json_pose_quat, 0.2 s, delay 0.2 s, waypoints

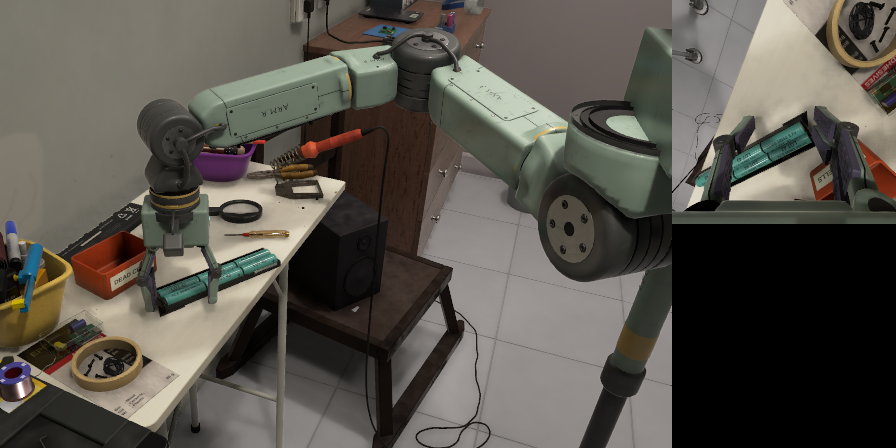R 738 -69 35, 0 1 -100, 93 36 0, 73. Camera 407 605 586, 15 -85 -50, -98 -20 6
{"arm": {"position": [0.738, -0.069, 0.035], "rotation": [0.002, -0.566, -0.824, -0.003], "gripper": 0.073}}

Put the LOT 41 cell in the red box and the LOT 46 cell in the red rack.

{"arm": {"position": [0.733, -0.077, 0.030], "rotation": [0.001, -0.565, -0.825, -0.004]}}
